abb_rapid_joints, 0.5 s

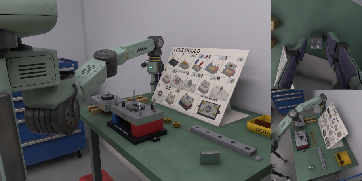R joints -43 105 98 33 75 99 -98, 847 308 895, 0 0 -100, 95 32 0, 40. Torso joints 569. Base. Camera 76 -605 1188, 56 79 -24, 81 -58 -4
MoveAbsJ [-42.9,105.3,97.6,32.6,75.3,99.0,-98.5], vmax, fine, tool0;
g_MoveTo 40.0;
Set_torso [568.6];
Set_base [0.0,0.0,0.0];

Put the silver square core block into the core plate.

g_MoveTo 0.0;
Set_base [0.0,0.2,0.0];
